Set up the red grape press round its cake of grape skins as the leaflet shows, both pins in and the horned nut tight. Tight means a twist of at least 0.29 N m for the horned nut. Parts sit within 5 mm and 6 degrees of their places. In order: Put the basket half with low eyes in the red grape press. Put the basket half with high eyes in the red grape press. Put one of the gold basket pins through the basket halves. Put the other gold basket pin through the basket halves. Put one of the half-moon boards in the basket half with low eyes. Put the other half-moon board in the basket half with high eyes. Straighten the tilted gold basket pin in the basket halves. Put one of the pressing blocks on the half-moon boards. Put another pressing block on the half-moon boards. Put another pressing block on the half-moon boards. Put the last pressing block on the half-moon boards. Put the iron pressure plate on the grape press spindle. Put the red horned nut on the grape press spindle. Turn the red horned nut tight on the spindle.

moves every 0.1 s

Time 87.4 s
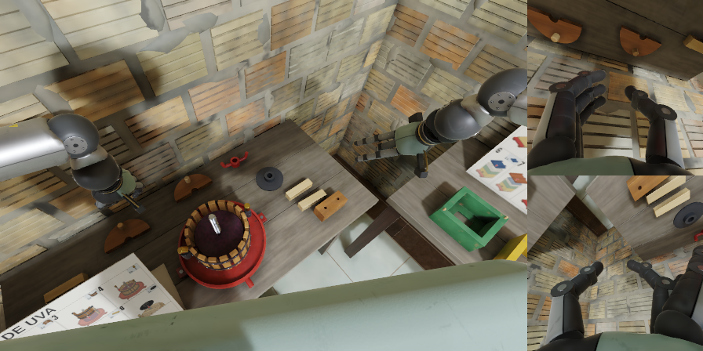C558 R591636359497591542400500494034t500473645i523603629m500525646r477598633e636548273 L401650330467591527436500423027t500523645i523478646m500479647r477479647e365561267

B520482474
B508493488
hold
hold
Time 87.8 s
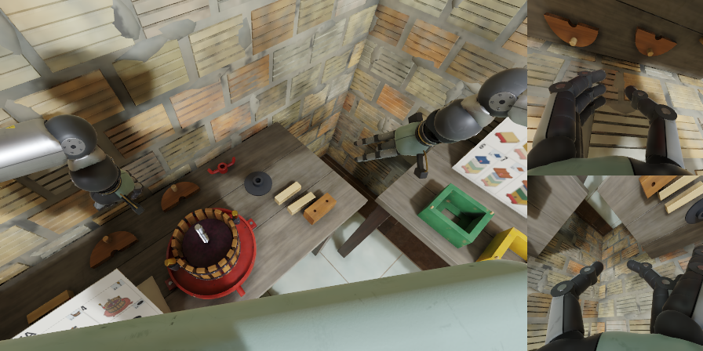C558 R590635360497591542400500494034t500473645i523603629m500525646r477598633e639548275 L400650330467591527436500423027t500523645i523478646m500479647r477479647e367561273

hold
hold
hold
hold
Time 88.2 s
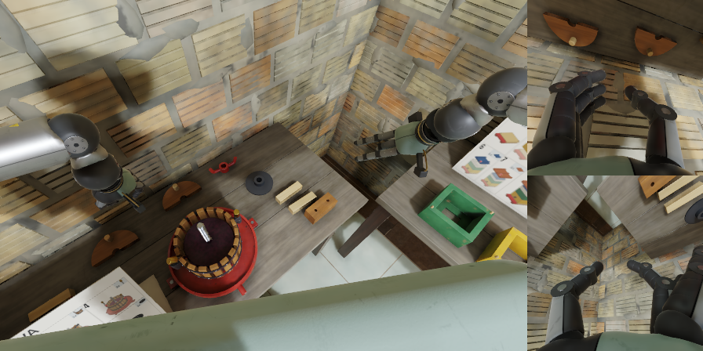C558 R591636361498591542400500494034t500473645i523603629m500525646r477598633e639548276 L401650331468591527436500423027t500523645i523478646m500479647r477479647e368561273

hold
hold
hold
Lr500499500
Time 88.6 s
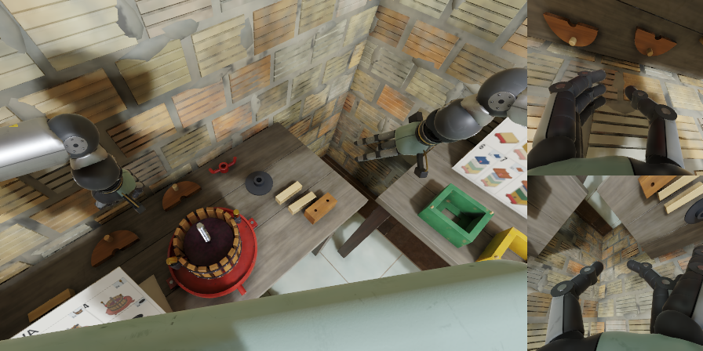C558 R591635361498591542400500494034t500473645i523603629m500525646r477598633e640548276 L401650331468591527436500423027t500523645i523478646m500479647r477479647e368561274

Lt500506502i500491503m500494502r500489503
Lt500522505i500470504m500477504r500464503
Lt500540503i500441496m500460502r500438494
Lt500545498i500437486m500456498r500434482
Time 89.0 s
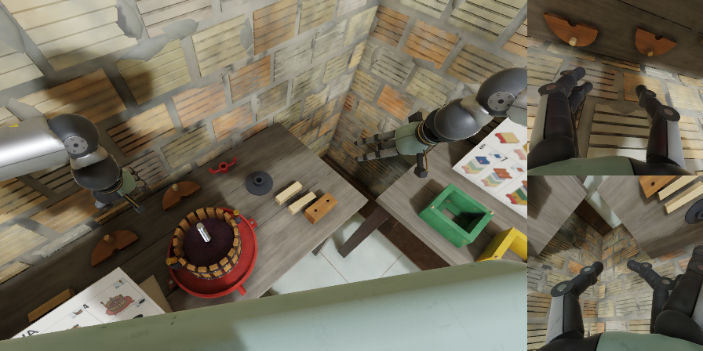C558 R591635361498591542400500494034t500473645i523603629m500525646r477598633e639548276 L401650331468591527436500423081t500548650i523436650m500450651r477432649e368561274

Lt500535496i500456484m500468496r500454480
Lt500519495i500480489
Lt500509497i500488491m500494498r500492493
Li500490492r500495496
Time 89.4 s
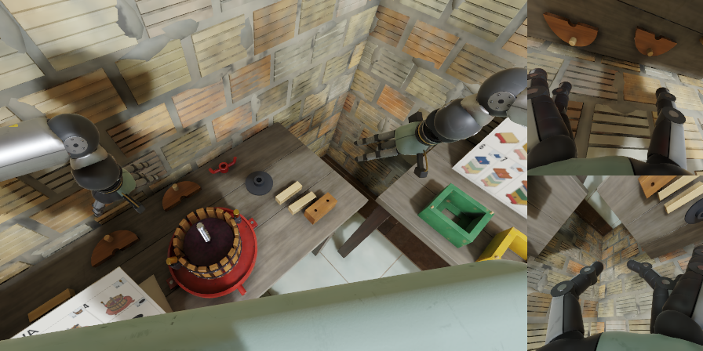C558 R591635361498591542400500494034t500473645i523603629m500525646r477598633e640548276 L401650331468591527436500423126t500574646i523403634m500426647r477400631e368561274

L499500499t500501499m500501500
L491507496498500495500t500496500m500505500e494495489
L482515492495500490500t500493500m500508500e484492475
L472524489493501485500t500491499m500510499e481498464
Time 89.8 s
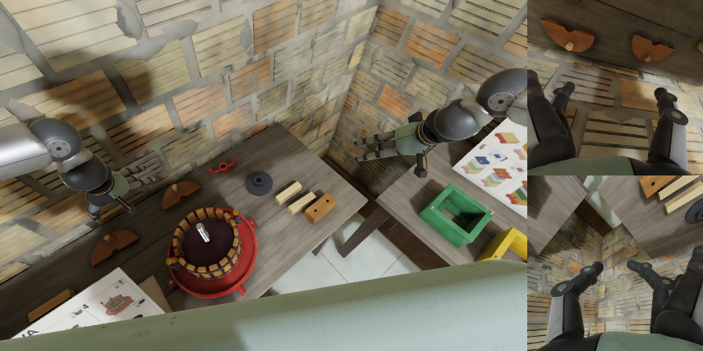C558 R591636361497591542400500494034t500473645i523603629m500525646r477598633e639548276 L396655329477595522436502423118t500569646i523398629m500433647r477397629e365559268

L465531486491502482500t500490499m500510499e483508461
L463535486491502481500t500492499m500510499
L465536488492502481500t500493500m500510500
L467538489493502483500t500494500m500510500
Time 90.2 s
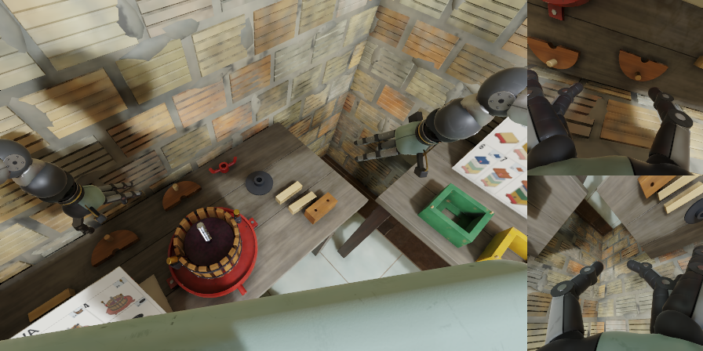C558 R591635361498591542400500494034t500473645i523603629m500525646r477598633e640548276 L382671324504599509435510424096t500560645i523398629m500446646r477397629e360563256

L468539489493502486500t500493500m500511501
L468539490495502490500t500493499m500511500
L468538491497501493500t500492500m500512500
L472531493499501496500t500492500m500512500
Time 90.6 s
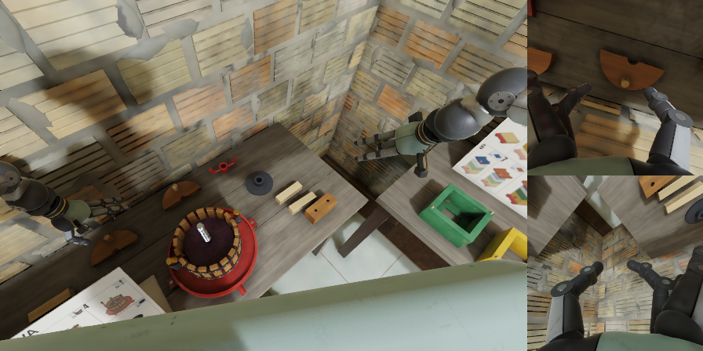C558 R591635361498591542400500494034t500473645i523603629m500525646r477598633e640548276 L368688320519598502435514425075t500552645i523398629m500459647r477397629e363570259

L478524495t500491500m500512500
L487514497500500500500t500491500m500505500
Lt500491500m500505500
Lt500491500
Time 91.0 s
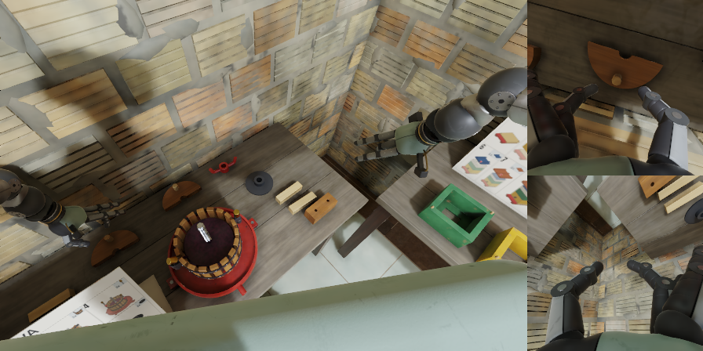C558 R591635361498591542400500494034t500473645i523603629m500525646r477598633e640548276 L363693319520598501435514425057t500543645i523398629m500468647r477397629e365574262

Lt500491500
Lt500499499m500503499
Lt500491498i500503503m500515496r500503502
L500499500t500498500i500499500m500499500r500501500
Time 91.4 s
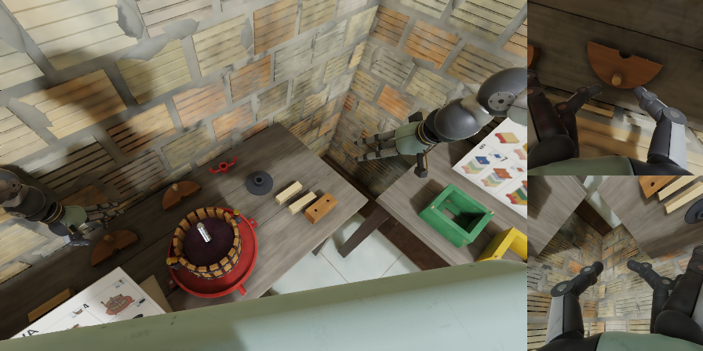C558 R591635361498591542400500494034t500473645i523603629m500525646r477598633e640548276 L363693319520598501435514425041t500535644i523398630m500476645r477399630e365574262

Lt500495500m500496501r500499499
L501499500i500499499
hold
hold
hold
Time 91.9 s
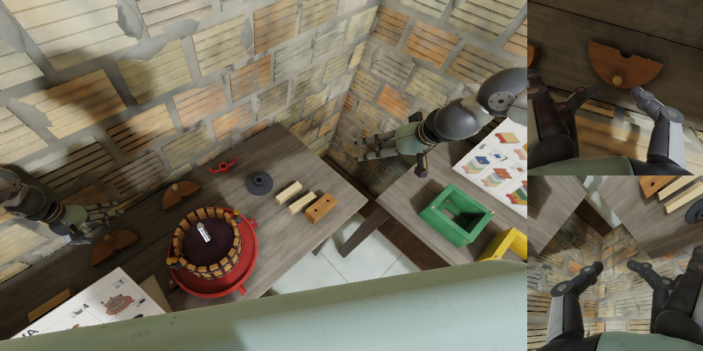C558 R591635361498591542400500494034t500473645i523603629m500525646r477598633e640548276 L363693320520598501435514425045t500533645i523399630m500470647r477397628e365574262

L501512499t500498500m500503500
L501523499t500495500m500505500
L501526499
L500522500t500495500m500505500
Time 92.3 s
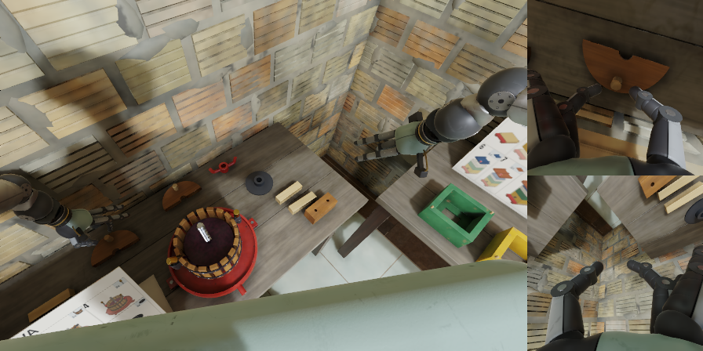C558 R591635361498591542400500494034t500473645i523603629m500525646r477598633e640548276 L363701320520598501435514425038t500529645i523399630m500473647r477397628e369580266

L501518499t500495500m500505500
L501513499t500496500m500505500
L501506499t500496500m500505500
L500501498t500496500m500505500
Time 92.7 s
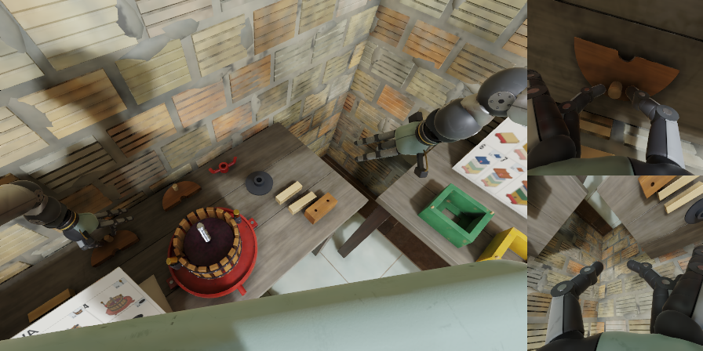C558 R591635361498591542400500494034t500473645i523603629m500525646r477598633e640548276 L364707320520598501435514425028t500525645i523399630m500479647r477397628e372584268

Lt500496500m500505500
Lt500496500m500505500
Lt500496500m500505500
Lt500496500m500500499
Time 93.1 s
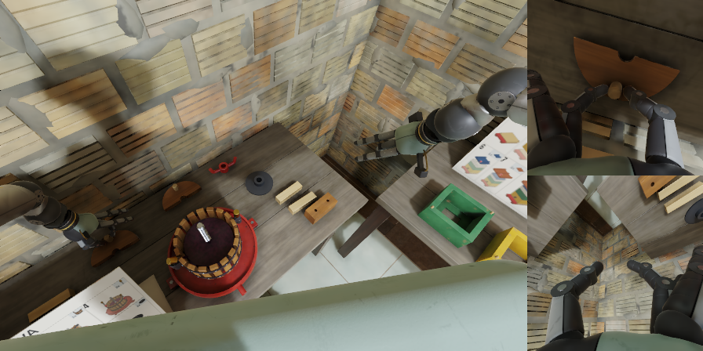C558 R591635361498591542400500494034t500473645i523603629m500525646r477598633e640548276 L363707320520598501435514425019t500520645i523399630m500484647r477397628e372584268

Lt500496501m500499500
Lt500500501m500502499r500501501
Lt500491497i500501500m500517494r500504503
Lt500482491i500503503m500531485r500506505
Lt500475487i500506505m500537479r500506505
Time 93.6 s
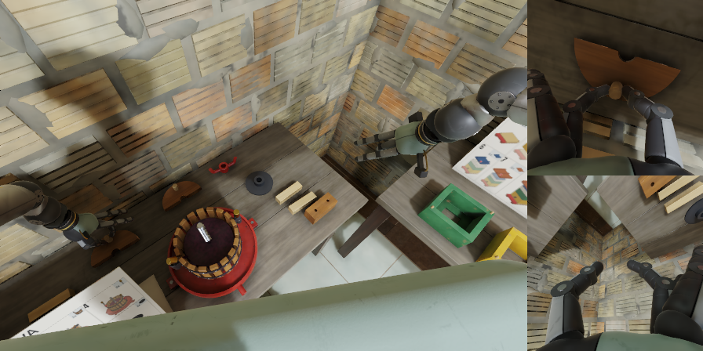C558 R591635361498591542400500494034t500473645i523603629m500525646r477598633e640548276 L363707320519598501435514425014t500518645i523402633m500486646r477400631e372584268

Li500506505m500535479r500506505
L501497499i500506505m500536479r500506505
L501489499t500476488i500506504r500507505e496491501
L503479500r500507504
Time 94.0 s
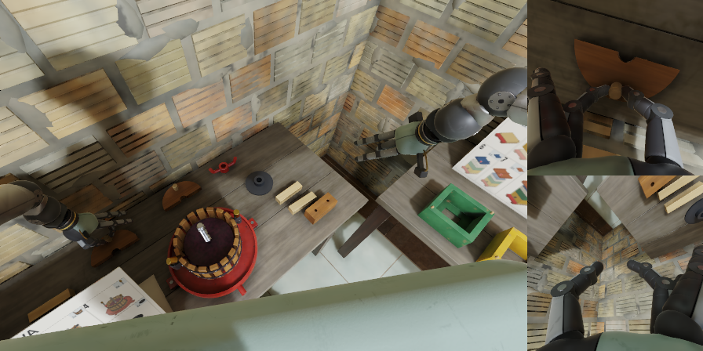C558 R591635361498591542400500494034t500473645i523603629m500525646r477598633e640548276 L364706320519598501435514425013t500517644i523409638m500486646r477407637e371582267

L510468501i500503502r500507504
L519459502i500505503r500507504
L526456503r500507504
L532457504r500507504
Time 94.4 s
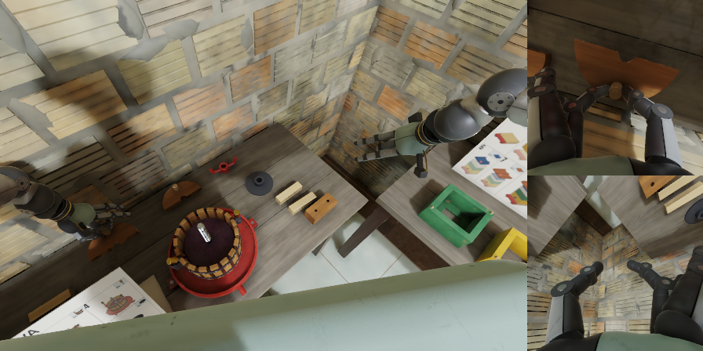C558 R591635361498591542400500494034t500473645i523603629m500525646r477598633e640548276 L371690321519598502435514425013t500517644i523414642m500486646r477416642e364572261

L538460505
L542464506i500502501r500504502
L544468506499499500500e500488506
L547470506
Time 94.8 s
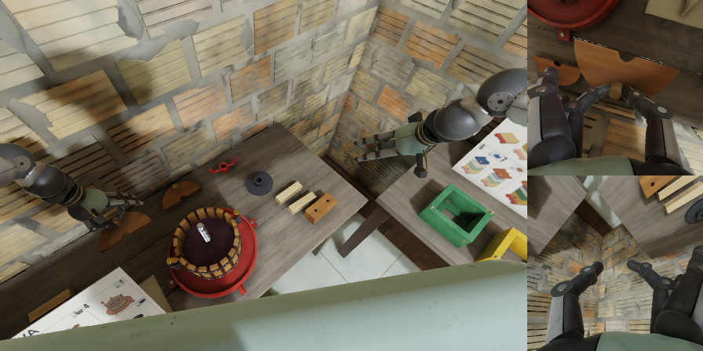C558 R591635361498591542400500494034t500473645i523603629m500525646r477598633e640548276 L389674324519598502436514425013t500517644i523416643m500486646r477421645e362566260

L548472506i500502501r500501500
L549473507500499499500
L549475507
L550477506i500502501
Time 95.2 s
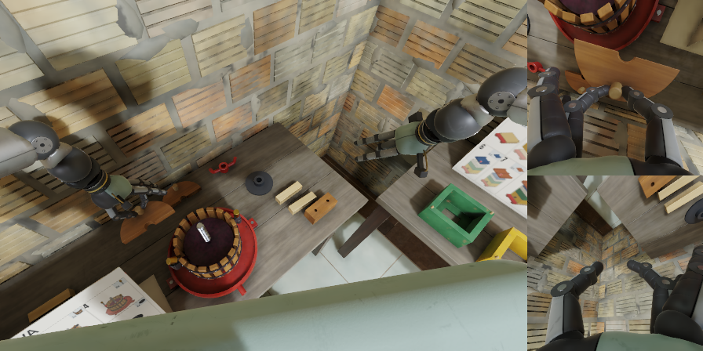C558 R591635361498591542400500494034t500473645i523603629m500525646r477598633e640548276 L410662327519598502437514424013t500517644i523417643m500486646r477422645e364564265

L550479506e514498526
L550483504500499500500e517498529
L553492499e519504528
L550502492e519509524
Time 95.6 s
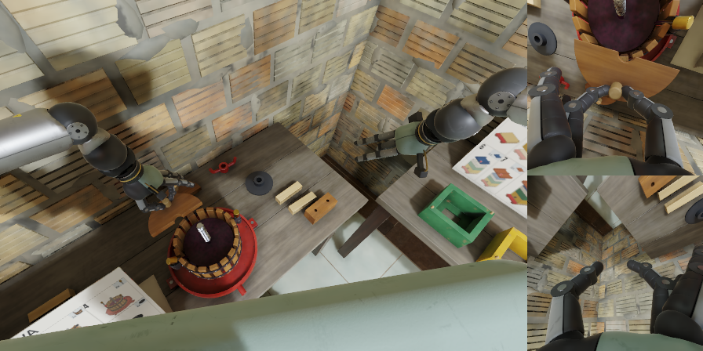C558 R591635361498591542400500494034t500473645i523603629m500525646r477598633e639548276 L433656329519598502437514423013t500517644i523419644m500486646r477422645e371564277

L538512487499500499500e516513517
L526517486e510513509
L512512490500500499500e505508504
hold
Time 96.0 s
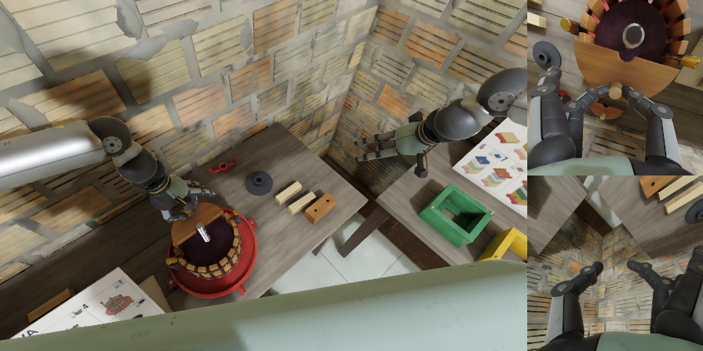C558 R591635361498591542400500494034t500473645i523603629m500525646r477598633e639548276 L445661325519598501437513423013t500517644i523419644m500486646r477422645e375569282

hold
hold
hold
hold
L499499498
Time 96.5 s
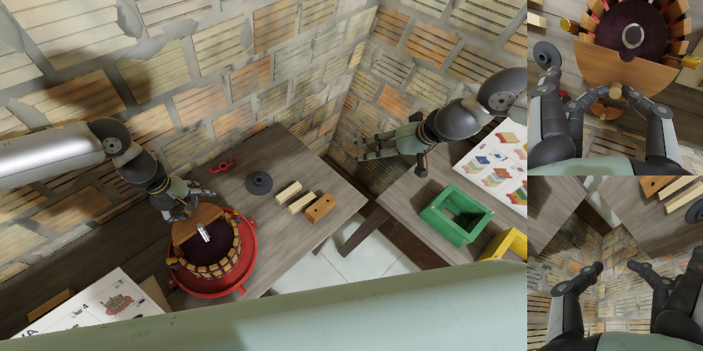C558 R591635361498591542400500494034t500473645i523603629m500525646r477598633e639548276 L445661325520598502437514423013t500517644i523419644m500486646r477422645e375569281

hold
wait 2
L502504496499500499500
L505509493498501499500
L505512493498501499500
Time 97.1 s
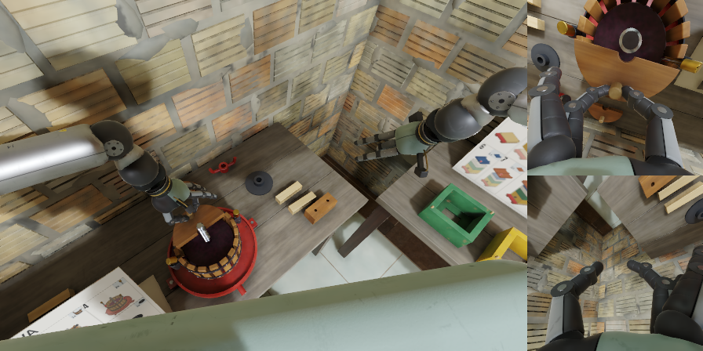C558 R591635361498591542400500494034t500473645i523603629m500525646r477598633e639548276 L446664323520598500437513423013t500517644i523419644m500486646r477422645e376570282

L503513496
L502516497500500499500
L500518498
L499517499
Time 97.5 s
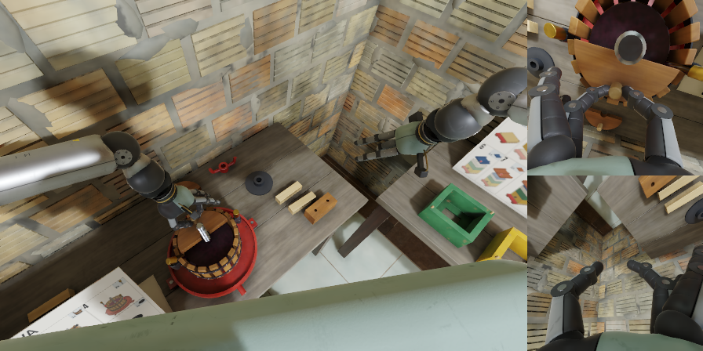C558 R591635361498591542400500494034t500473645i523603629m500525646r477598633e639548276 L448671322521598499437513424013t500517644i523419644m500486646r477422645e377574282

L499514499
L500508498
L500502498
hold
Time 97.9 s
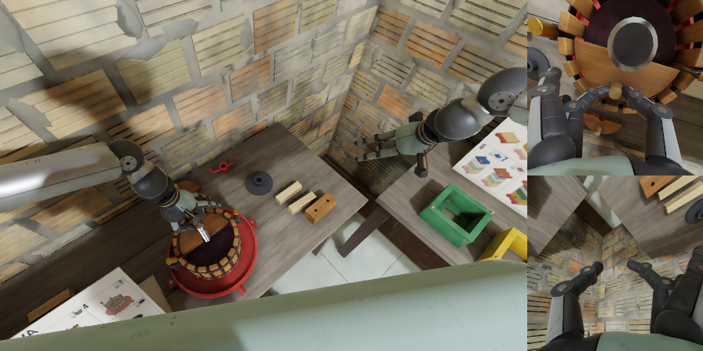C558 R591635361498591542400500494034t500473645i523603629m500525646r477598633e639548276 L448675322521598499437513423013t500517644i523419644m500486646r477422645e378576281

hold
L499501499
L500504499
L500505499
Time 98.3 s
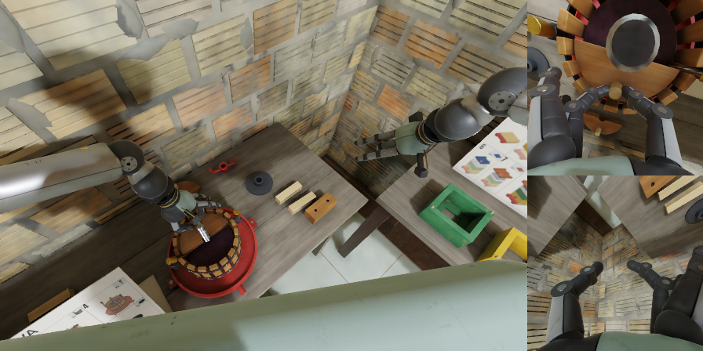C558 R591635361498591542400500494034t500473645i523603629m500525646r477598633e639548276 L448676322521598499437513423013t500517644i523419644m500486646r477422645e378577282

L500504499
L500502499
hold
hold
L500501499t500487495m500520491
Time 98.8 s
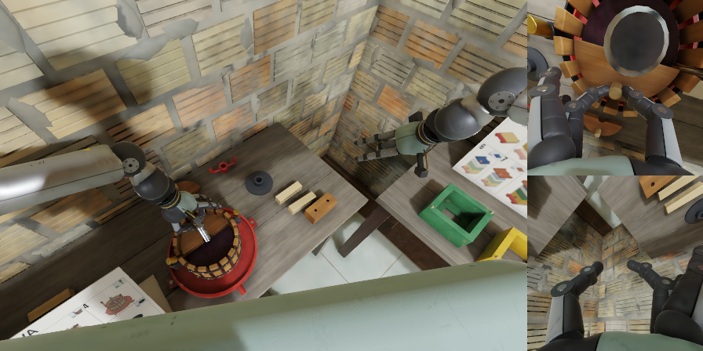C558 R591635361498591542400500494034t500473645i523603629m500525646r477598633e639548276 L448677323521598499437513424014t500518645i523419644m500486646r477422645e379577282

Lt500501500m500501500
Lm500499500
hold
Lt500500499
Lt500501500m500500499
Lt500505500i500499499m500495500r500498499
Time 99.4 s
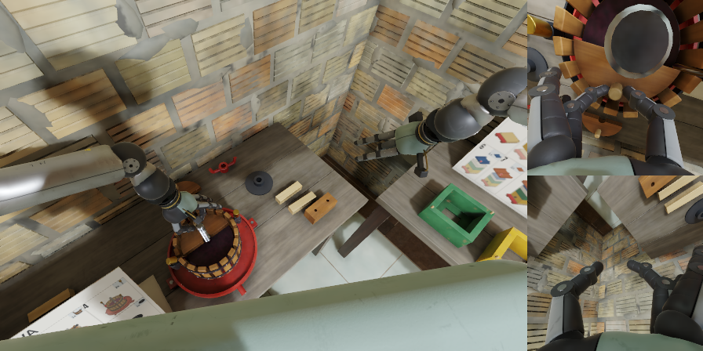C558 R591635361498591542400500494034t500473645i523603629m500525646r477598633e639548276 L448678322521598499437513423018t500520644i523419644m500484646r477422645e379578282

Lt500510500i500489493m500489500r500488494
Lt500514500i500486492m500487500r500486492
Lt500516500i500487491m500489500r500486492
Lt500514500i500488491r500487491
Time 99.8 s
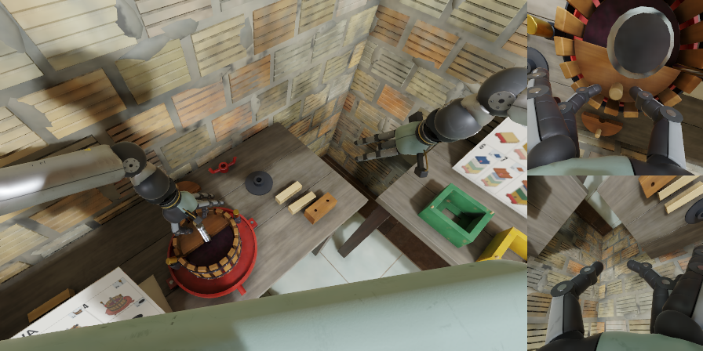C558 R591635361498591542400500494034t500473645i523603629m500525646r477598633e639548276 L448677323521598499437513423043t500532644i523406636m500471646r477407637e379578282

Lt500511500m500497501r500489492
Lt500508500i500494495
Lr500496496
Lt500503501
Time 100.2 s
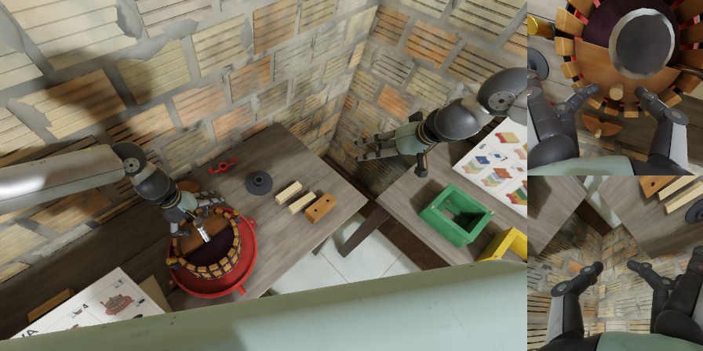C558 R591635361498591542400500494034t500473645i523603629m500525646r477598633e639548276 L448677323521598499437513423052t500538644i523398630m500469647r477399631e379578282

Lt500501501i500499499r500499499
L498494498
L497481499t500499502r500497498
L492468504t500495501r500496497e493481500
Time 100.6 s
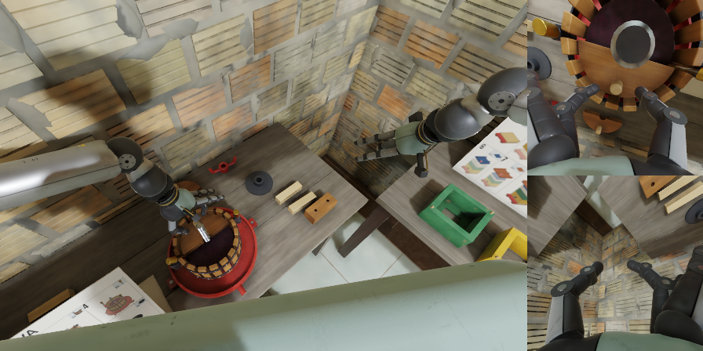C558 R591635361498591542400500494034t500473645i523603629m500525646r477598633e639548276 L447672323521598499437513424052t500539645i523398629m500469647r477399631e378576281

L484461511t500494500r500498498
L476469520501500500500
L472486531503500501500r500499499
L472505538505499502500t500498500
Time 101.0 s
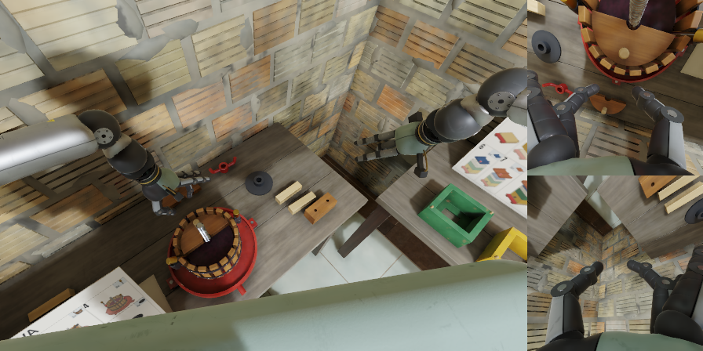C558 R591635361498591542400500494034t500473645i523603629m500525646r477598633e639548276 L437663334520598502437515424047t500534645i523398629m500469647r477399631e375568281

L476519539506499502500
L479527538506499502500t500499500
L481530536506499502500e515510513
L481532535507498503500
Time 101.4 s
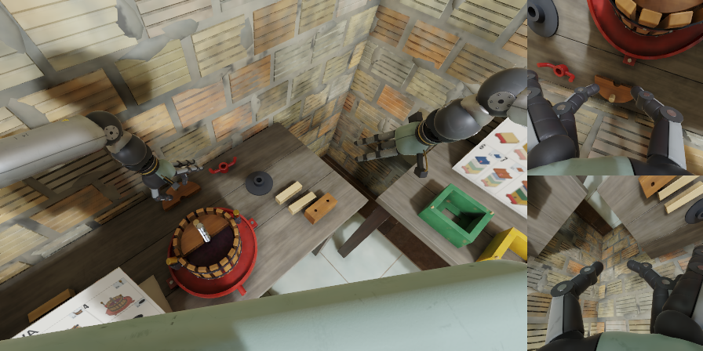C558 R591635361498591542400500494034t500473645i523603629m500525646r477598633e640548276 L427675351517598511438519424046t500533645i523398629m500469647r477399630e380572285

L482533534507498503500
L480534532506499502500
L476532532505499501500
L474527528504499501500
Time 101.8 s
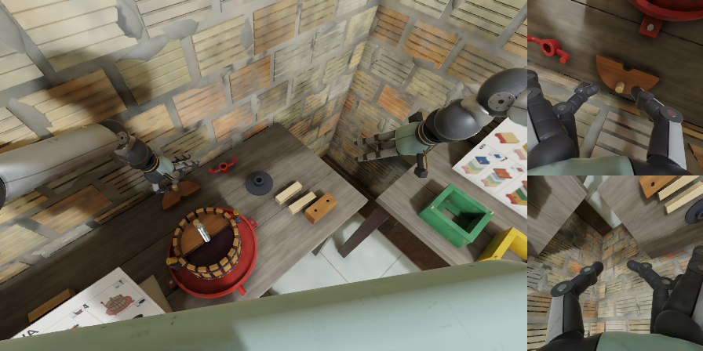C558 R591635361498591542400500494034t500473645i523603629m500525646r477598633e639548276 L418689366515597518439523424046t500533645i523398629m500469647r477399630e388579290

L475521522
L482512513502500501500
L492504505
hold
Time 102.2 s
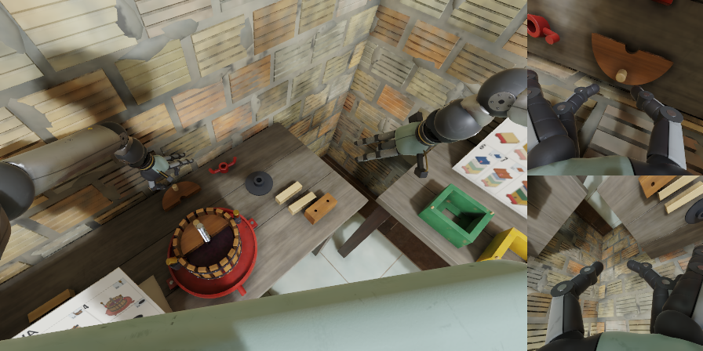C558 R591635360498591542400500494034t500473645i523603629m500525646r477598633e639548275 L412693371514597520439524425046t500533645i523398629m500469647r477399630e395583293

hold
hold
hold
L500511499t500498500m500502500
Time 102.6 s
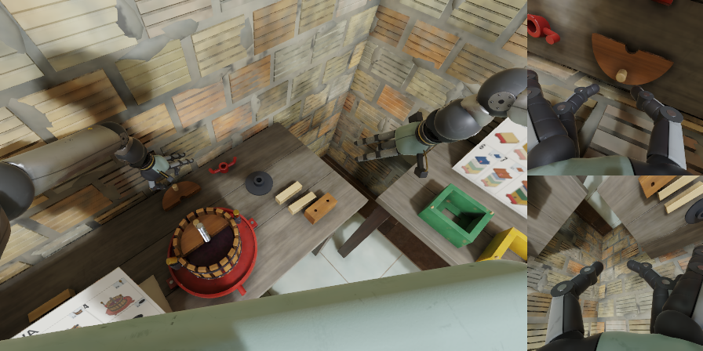C558 R591635361498591542400500494034t500473645i523603629m500525646r477598633e640548276 L412694372514597520439524425046t500533645i523398629m500469647r477399630e395583294

L500523499t500495500m500506500
L500525499t500495500
L499520499t500494500m500506500
L499516499t500494500m500506500
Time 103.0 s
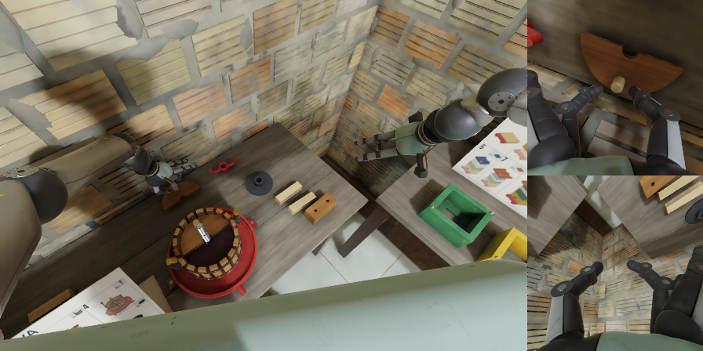C558 R591635360498591542400500494034t500473645i523603629m500525646r477598633e639548275 L411704372514597520439524425034t500527645i523398629m500475647r477399630e404589295

L500512498t500494500m500506500
L500506498t500494500m500506500
Lt500494500m500506500
Lt500495500m500506500
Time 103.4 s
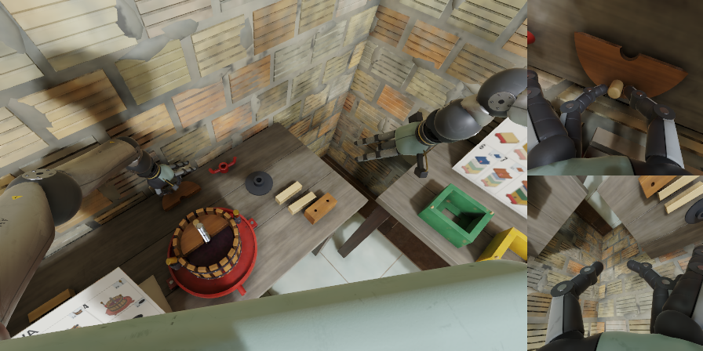C558 R591635360498591542400500494034t500473645i523603629m500525646r477598633e639548276 L411707372514597520439524425020t500521645i523398629m500482647r477399630e408592296

Lt500495500m500506500
Lt500495500m500501500
Lt500495498m500509496r500499499
Lt500486494i500504504m500523489r500502501
Lt500477488i500506505m500536479r500505504
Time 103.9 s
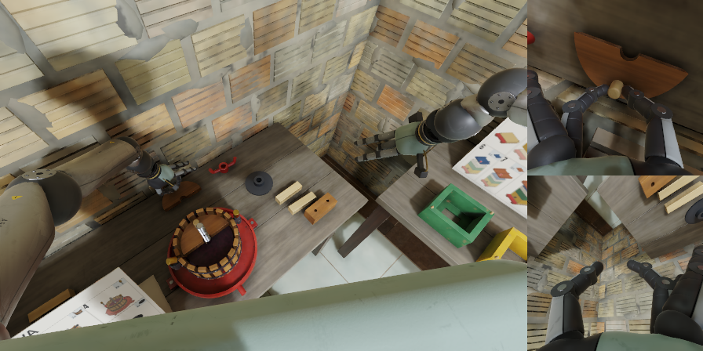C558 R591635360498591542400500494034t500473645i523603629m500525646r477598633e639548276 L411707372514597520439524425015t500518645i523398630m500485647r477400632e408592296

Lt500475487i500506505m500537477r500506505
Li500506505m500537477r500505504
Li500506505r500504503
Li500507505
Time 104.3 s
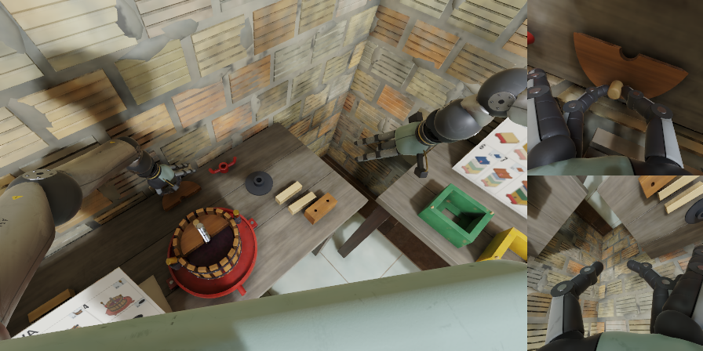C558 R591635360498591542400500494034t500473645i523603629m500525646r477598633e639548275 L412707372514597520439524425013t500516644i523405636m500485646r477408638e408592296

Lr500503502
hold
L500498498i500504503
L500497498i500505503r500501501
hold
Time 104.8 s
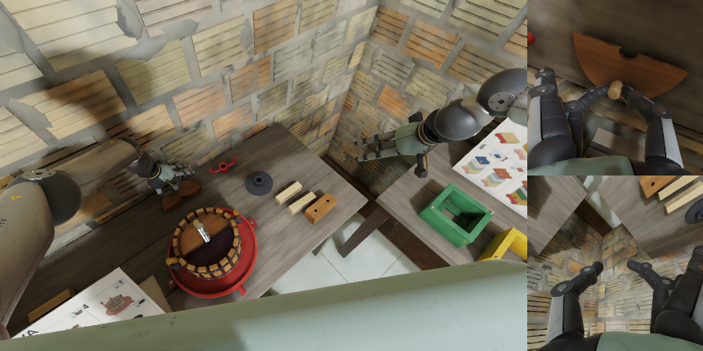C558 R591635360498591542400500494034t500473645i523603629m500525646r477598633e639548275 L412707372514597520438524425013t500516644i523413641m500485646r477411640e408592296

Li500501500
Li500501500
Li500502501
L500494497i500504502r500499499
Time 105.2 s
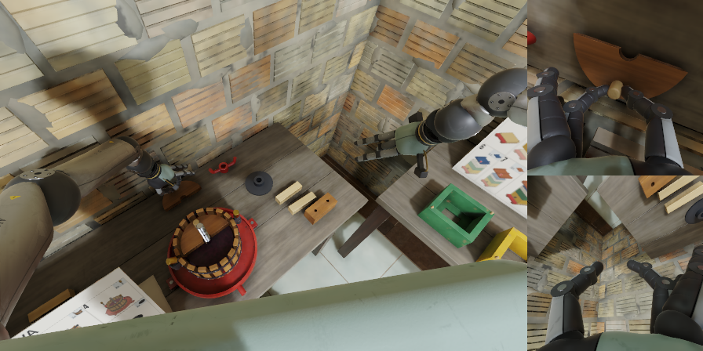C558 R591635360498591542400500494034t500473645i523603629m500525646r477598633e639548275 L412707372514597520439524425013t500516644i523416643m500485646r477413641e408592296

L500485497
L500472497500502500500
L502460496500504499500i500503501e471473497
L504451495500504499500e469468495
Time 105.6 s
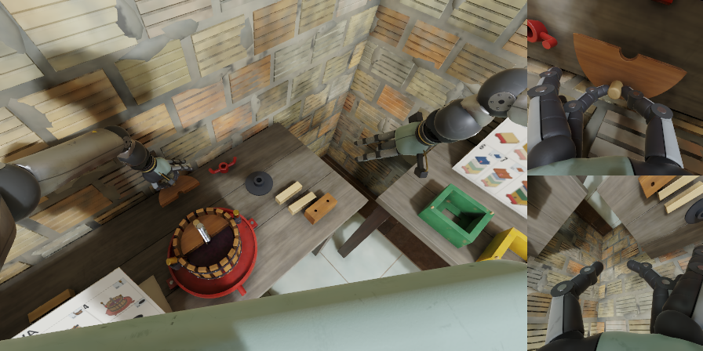C558 R591635360498591542400500494034t500473645i523603629m500525646r477598633e640548275 L413693371514597520436524427013t500516644i523420644m500486646r477416643e397584294

L505447494500505500500e473468496
L505445495499506500500
L505445495499506499500
L506445495500506499500
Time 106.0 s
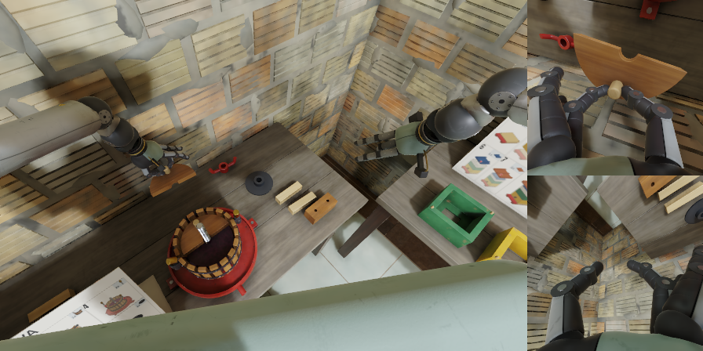C558 R591635360498591542400500494034t500473645i523603629m500525646r477598633e640548275 L415670369516597518430524433013t500516644i523421645m500486646r477416643e385570291

L505445495500506500500
L505445495499506500500
L506445495499506499500e495471501
L506446493499508499500
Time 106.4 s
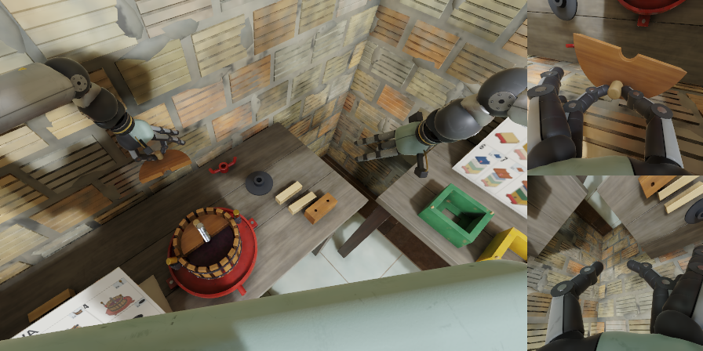C558 R591635360498591542400500494034t500473645i523603629m500525646r477598633e640548275 L418646367518597517424524440013t500516644i523421645m500486646r477416643e380559288

L508445491499510500500
L511451486499514500500
L514458480500519500500e499470497
L515469476500523500500e499473497
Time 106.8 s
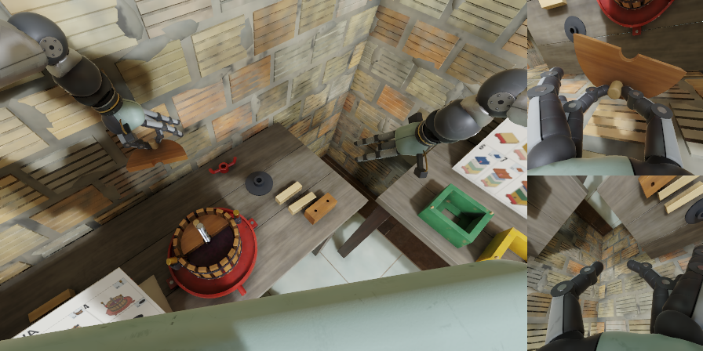C558 R591636360498591542400500494034t500473645i523603629m500525646r477598633e640549275 L423627360521597513411524460013t500516644i523421645m500486646r477416643e377547286

L516480474499524499500e500483498
L516492473499524499500e501488499
L515497474500524500500e502488500
L516501473500525500500e502492501
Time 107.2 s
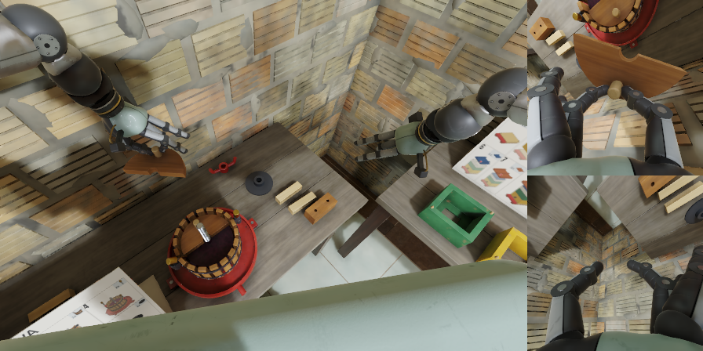C558 R591635361498591542400500494034t500473645i523603629m500525646r477598633e640548276 L431623349523597504403524495013t500516644i523421645m500486646r477416643e376540284

L516503473499525499500
L516504473499525499500
L515504472499524500500
L515504473500524500500
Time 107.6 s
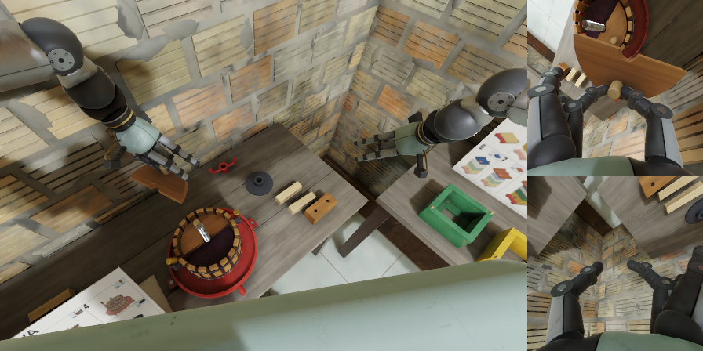C558 R591636361498591542400500494034t500473645i523603629m500525646r477598633e640548276 L438626337523597494408524531013t500516644i523421645m500486646r477416643e376539284

L515504474500524500500
L515505473500524500500
L515506473500524499500e508496507
L515506474499524499500e509497509
